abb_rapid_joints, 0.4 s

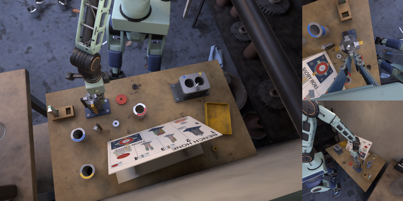R joints 3 26 -13 116 9 39 49, 450 -107 960, 1 0 -100, -95 -32 -1, 11. Torso joints 403. Base. Camera 755 72 1765, -35 4 -94, -7 100 7
MoveAbsJ [3.3,25.6,-13.1,115.7,9.0,39.2,49.1], vmax, fine, tool0;
g_MoveTo 11.5;
Set_torso [402.9];
Set_base [0.0,0.0,0.0];

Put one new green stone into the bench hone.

MoveAbsJ [3.4,26.0,-13.1,115.8,9.1,38.6,49.0], vmax, fine, tool0;
g_MoveTo 0.3;
Set_base [-0.2,-0.2,0.0];
